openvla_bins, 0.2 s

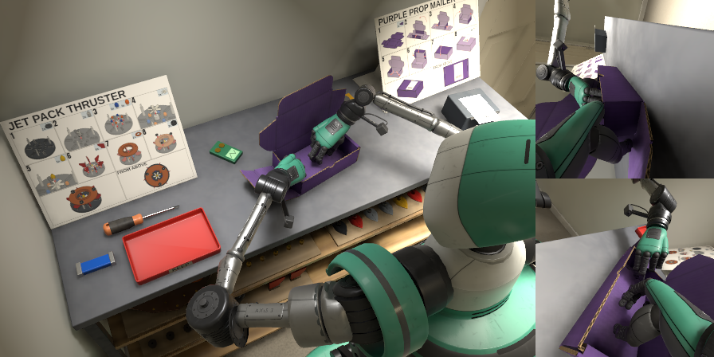R 167 -66 1339, -10 51 85, -80 46 -38, 31, tips 14 23 125, 23 68 125, 6 71 125, -10 40 66, -21 39 59. L 44 -11 1293, -31 -4 95, -88 39 -27, 11, tips 13 -35 123, 22 -61 125, 6 -61 125, -10 -43 57, -22 -41 52. Base. Camera 1035, 1 -61 -79

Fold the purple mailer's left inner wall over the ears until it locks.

128 128 128 128 128 128 101 129 128 128 128 129 128 128 128 128 128 128 128 128 128 128 128 117 114 128 128 128 73 129 131 128 129 129 129 128 128 129 128 132 131 128 129 129 128 128 128
